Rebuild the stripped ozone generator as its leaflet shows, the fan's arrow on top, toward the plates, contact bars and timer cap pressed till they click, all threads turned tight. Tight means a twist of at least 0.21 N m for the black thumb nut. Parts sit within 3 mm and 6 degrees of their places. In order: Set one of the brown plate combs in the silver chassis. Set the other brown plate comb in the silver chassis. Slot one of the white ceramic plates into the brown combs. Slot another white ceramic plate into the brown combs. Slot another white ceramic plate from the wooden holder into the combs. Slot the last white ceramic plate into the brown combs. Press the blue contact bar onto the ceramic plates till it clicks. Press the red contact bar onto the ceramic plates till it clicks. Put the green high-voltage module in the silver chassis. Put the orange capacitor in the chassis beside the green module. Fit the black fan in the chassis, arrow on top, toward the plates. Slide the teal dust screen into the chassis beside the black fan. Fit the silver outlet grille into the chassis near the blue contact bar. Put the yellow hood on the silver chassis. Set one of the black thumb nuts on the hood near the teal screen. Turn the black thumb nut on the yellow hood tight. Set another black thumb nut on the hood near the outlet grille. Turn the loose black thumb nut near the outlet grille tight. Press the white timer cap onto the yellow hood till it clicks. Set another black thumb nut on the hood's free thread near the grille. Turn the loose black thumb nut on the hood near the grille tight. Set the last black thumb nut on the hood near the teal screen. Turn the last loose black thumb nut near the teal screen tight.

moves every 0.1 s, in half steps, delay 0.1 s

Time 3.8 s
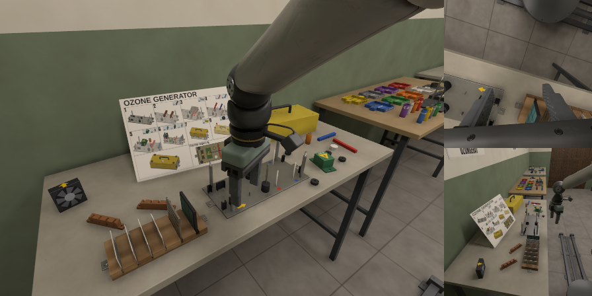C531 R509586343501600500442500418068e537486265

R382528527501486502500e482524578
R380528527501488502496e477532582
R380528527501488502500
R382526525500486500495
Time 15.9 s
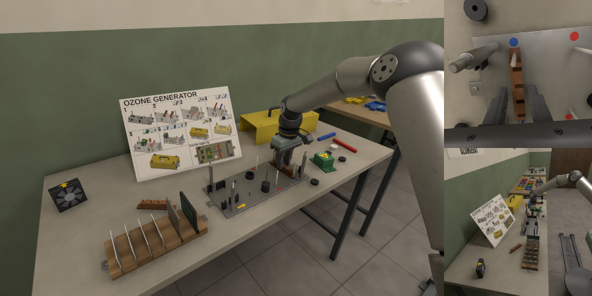C531 R556622421500600500415500448029e575524343

R475408489500492500500
R453404480500488500500
R424420468500482500500
R405444462498476501503
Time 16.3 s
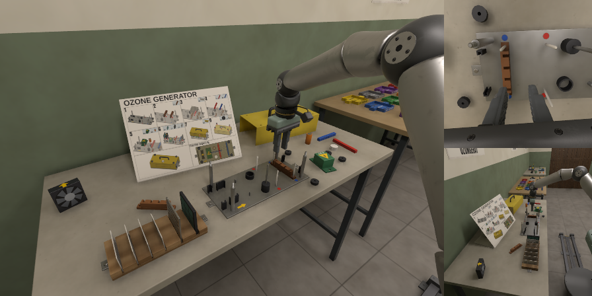C531 R548602418500600501419500442029e573515337

R395468457498472501500
R390484454500472500500
R387494453500472500500
R387500453500472500503
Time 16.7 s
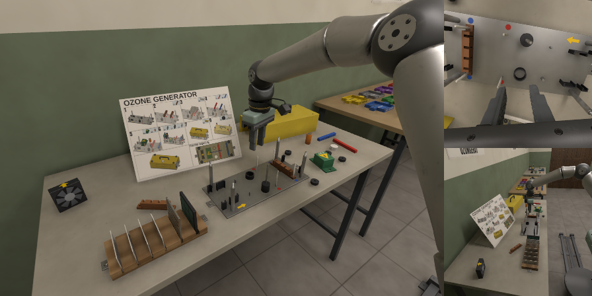C531 R525596409500600500433500426032e565510331

R388502455500472500500
R386500454500472500500e460508501
R388500455498472501500
R390500454498472501500
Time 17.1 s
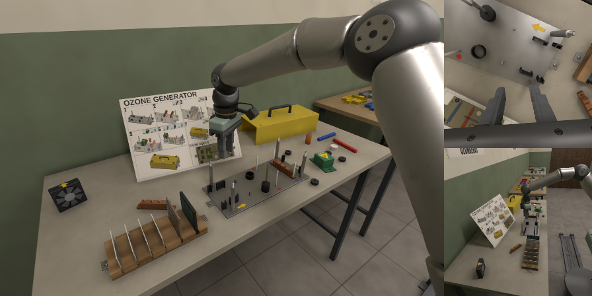C531 R500596398500600500450500413035e555511330

R387500453501472502500
R387502453501472502503
R388506455500472500500
R388514455500472500500
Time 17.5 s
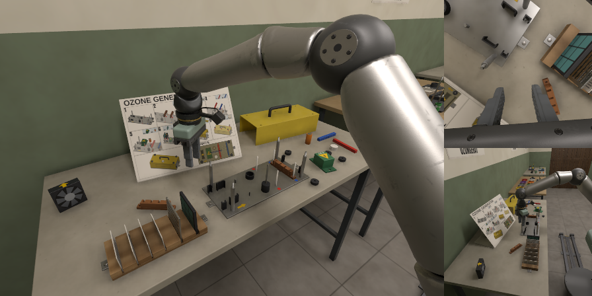C531 R475596388499600499470499405038e543515331

R393530458500474500500
R405550460500476500500
R427574470501482502500
R451586480501488502503
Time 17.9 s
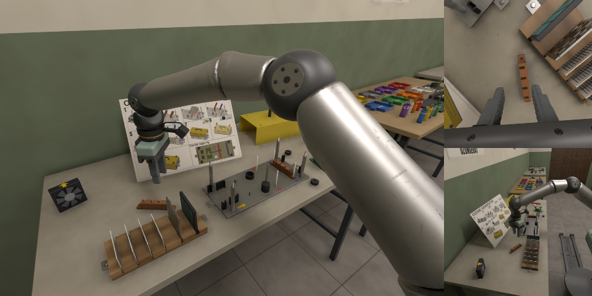C531 R452605379500600499489499401038e528525331

R478572491
R492546496500498500500
R500520500
hold
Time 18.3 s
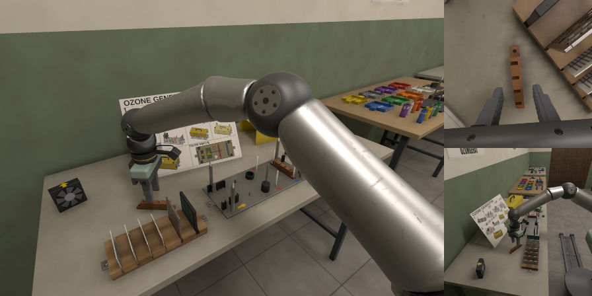C531 R448618377500600499493499400041e522532333

hold
hold
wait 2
R500512500
R500526500
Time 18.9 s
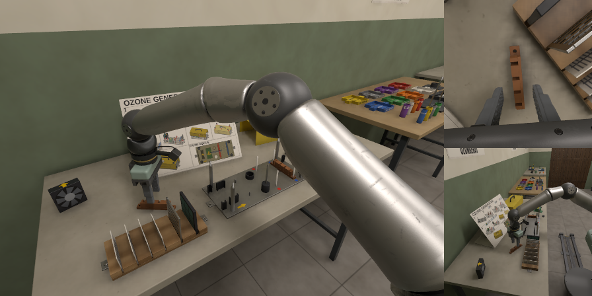C531 R448619377500600499493499400041e522533333

R500534500
R500536500
R500534500
R500526500e503512508
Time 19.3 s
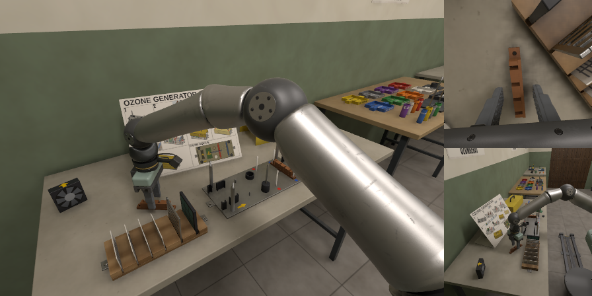C531 R447625377500600499493499400041e521535334

R500514500
hold
R500500500
R500500500503498501460
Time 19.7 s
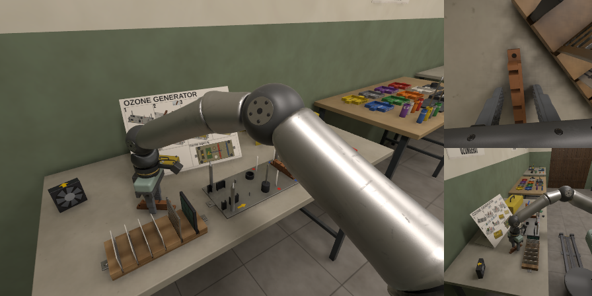C531 R448629377500600499493499400041e520537335

hold
R502500499500500500500
hold
R500500500
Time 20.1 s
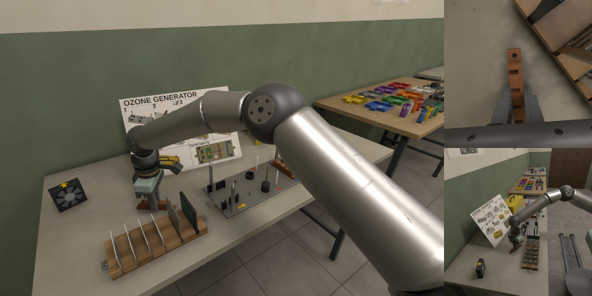C531 R448629377499600500494500400015e521537335

hold
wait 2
R500484500
R500462500
R504428501500502500500
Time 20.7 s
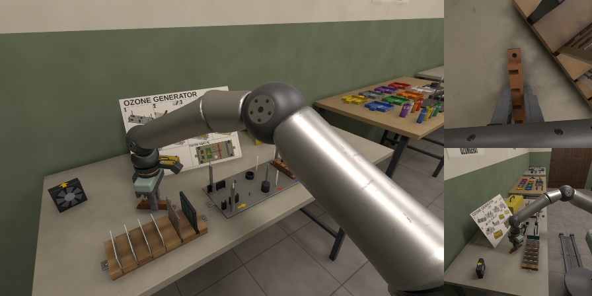C531 R448628377499600500494500400015e521536335

R512402504500504500500
R529392511500508500500
R549396520499514498500
R572414527499522498500
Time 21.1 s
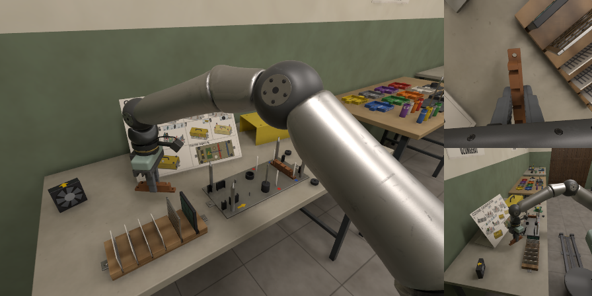C531 R451608378499600501490500400015e525527331

R592436535500528500500
R606462539498532501500
R611482541498534501500e570464500
R613494542500534500500
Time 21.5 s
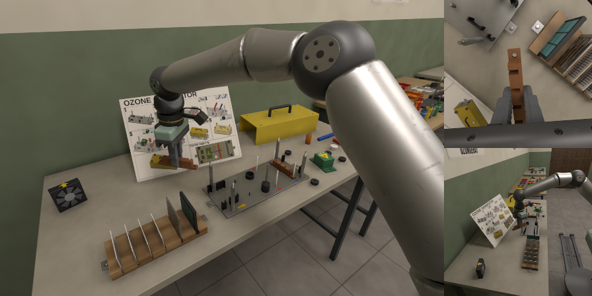C531 R470594385499600500470500404015e538515329

R616498544500534500500
R615500542499534498500
R616502544499536498500
R616502544500534500500
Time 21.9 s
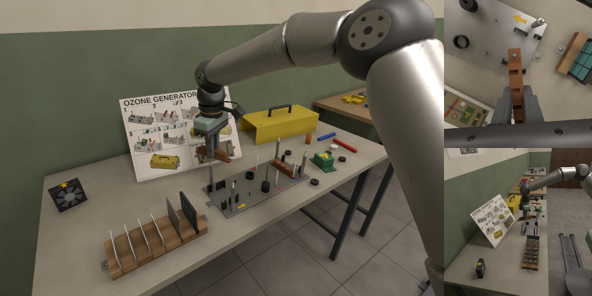C531 R496593395499600500446500416015e552509328

R613502542500534500500
R613512542499534498500
R609522542500534500500
R596542535502528499500
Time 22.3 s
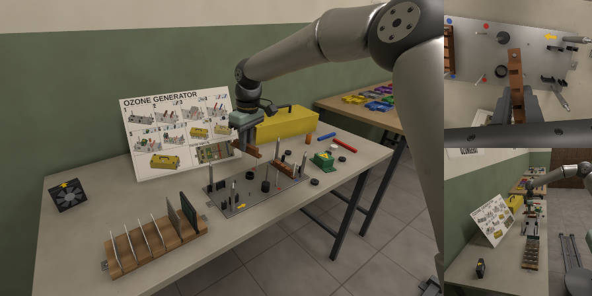C531 R521594404500600500426500433015e562508328

R577560527502522499500e531520523
R544558517500514500500
R520540508
R502520499
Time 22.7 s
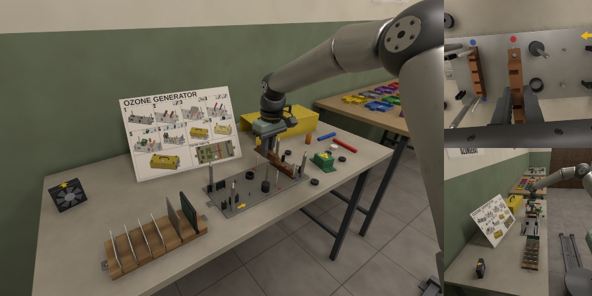C531 R538605410499600500415500447015e568511332

hold
R500500500
hold
R500500500
R500504500
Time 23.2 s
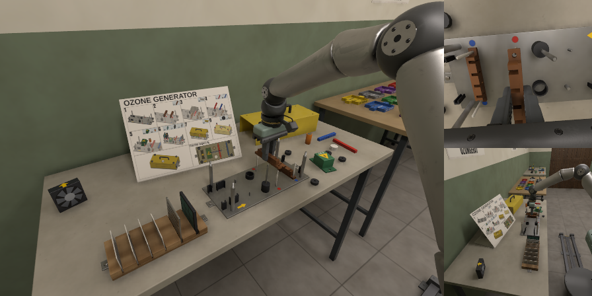C531 R538608411500600500415500447015e568512333

R498508501
R498510501499502498500
R500510500
R500510500500500500500
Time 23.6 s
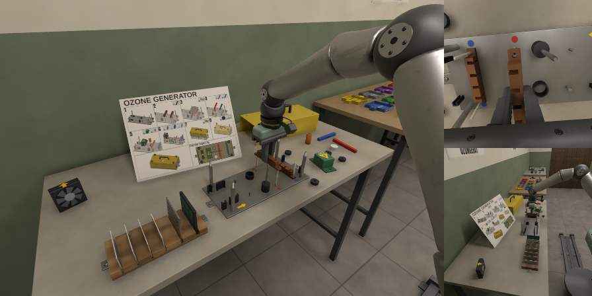C531 R538610411500600500415500448015e568513334

R500512500
R500520500
R500532500
R500542500
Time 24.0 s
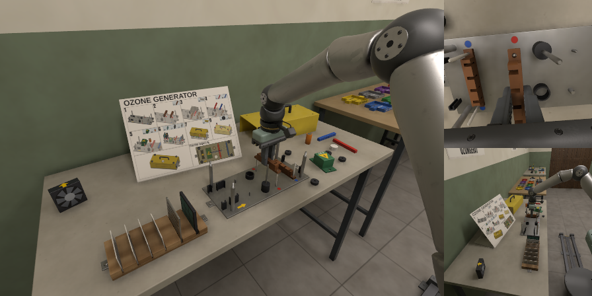C531 R538614411500600500415500448015e567514335

R500548500
R500550500
R500546500
R500532500
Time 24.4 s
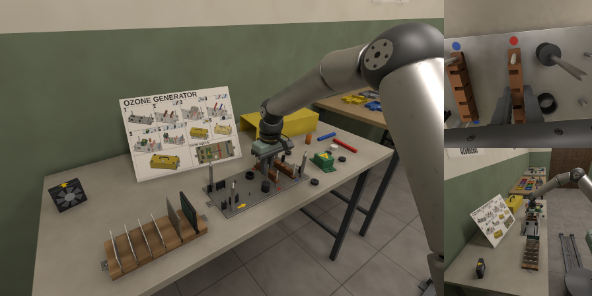C531 R538624411500600500415500447015e567518338

R500516500
R500506500
hold
hold
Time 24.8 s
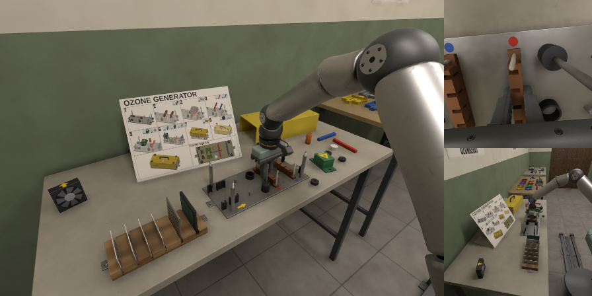C531 R538627411500600501415500447015e566519340

R500502500498500501514
hold
hold
hold
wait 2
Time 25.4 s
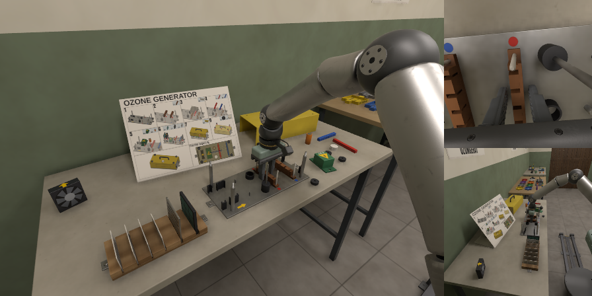C531 R538628411500600500415500447029e567520340

R500482500
R499460498
R497434497
R492416494
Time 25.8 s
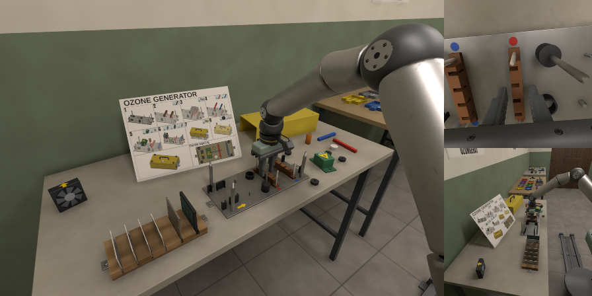C531 R538622410500600500415500447029e567518339

R474404479
R452402463500500500497
R429420446
R415448434
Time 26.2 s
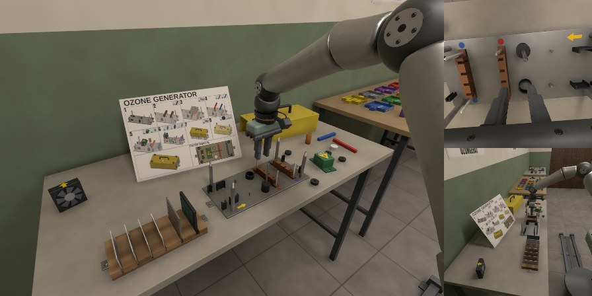C531 R530601405500600501415500448026e565509330

R404472427
R401488423e466482469
R401498423e466488475
R401500423500500500497e463490477
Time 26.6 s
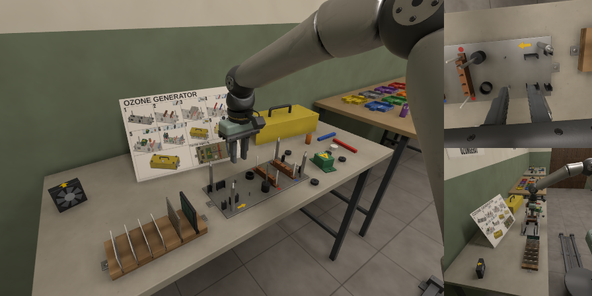C531 R509595388500600500415500448026e558502320

R398500422e459494478
R400500422e458498480
R401500423e457502485
R401502423500500500497
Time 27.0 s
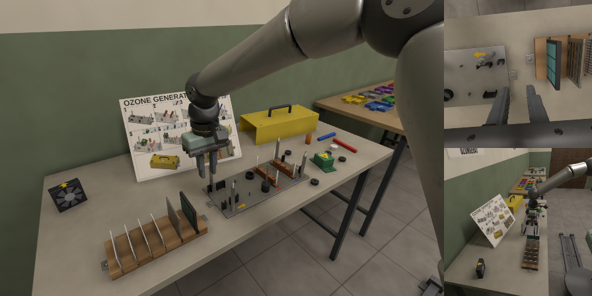C531 R487595371500600500415500448023e549501315

R401512423
R403522425
R415542434
R432560447
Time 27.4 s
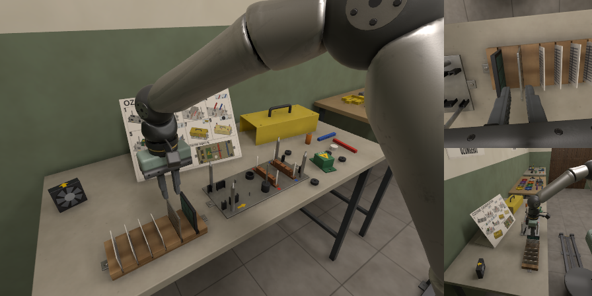C531 R465599354500600500415501448020e538503312

R458558470
R484544489
R497522497
R500506500
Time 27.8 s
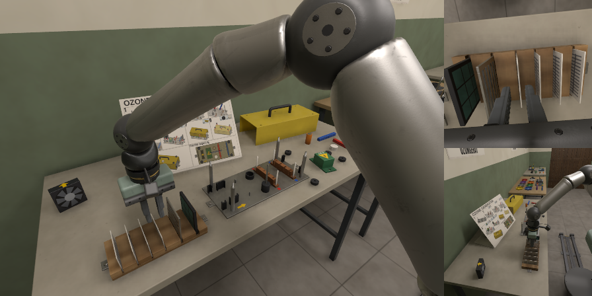C531 R457610348500600500415500448020e529508314

hold
hold
R501514502
R501530502
